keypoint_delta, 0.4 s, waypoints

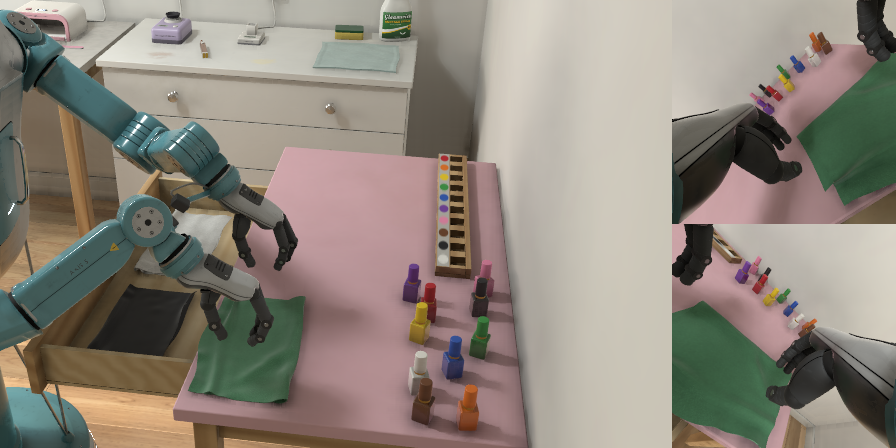R -123 723 915, 7 100 -1, 99 -7 -11, 31, tips 15 23 124, 21 69 125, 4 70 125. L -99 723 1108, 6 100 0, -99 6 12, 31, tips 15 -24 124, 21 -70 125, 4 -70 126. Base. Camera 1560, 1 51 86, 100 -3 0

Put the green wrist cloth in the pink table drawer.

R562515468489499499489503499t500500500i500500500m500500500 L562516467483499502492504500t500501500i500500500m500500500 B500500500
